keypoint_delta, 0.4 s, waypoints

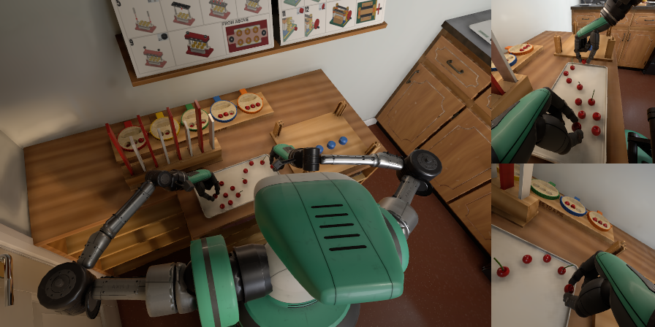R 186 883 513, -14 99 -6, -34 1 94, 4, tips 15 33 124, 16 62 125, 7 44 69, -10 40 61, -21 40 55. L -27 882 386, 48 83 -30, -54 0 -84, 5, tips 15 -32 124, 16 -60 126, 7 -44 69, -10 -40 60, -21 -40 55. Base. Camera 923, 8 86 50, 100 -9 0

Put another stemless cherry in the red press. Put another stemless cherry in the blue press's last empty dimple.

R486466521500500504503500495t501506498i501494498m500501496r500501496l500500498 L444464475510498511503498504t501493498i501507498m500500497r500499498l500499498 B500500500
